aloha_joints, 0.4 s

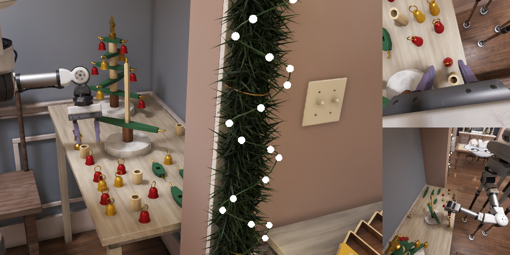R joints -83 72 95 118 86 90 82, 595 80 90, -16 -34 -93, -89 46 -1, 56. Torso joints 678. Base. Camera -274 -1118 800, 70 59 -41, 66 -75 4
[-1.446, 1.259, 1.662, 2.052, 1.506, 1.570, 1.425, 0.51, 0.678, 0.000, 0.000, 0.000]

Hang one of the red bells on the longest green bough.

[-1.444, 1.253, 1.678, 2.052, 1.521, 1.563, 1.427, 0.51, 0.678, 0.000, 0.000, 0.000]
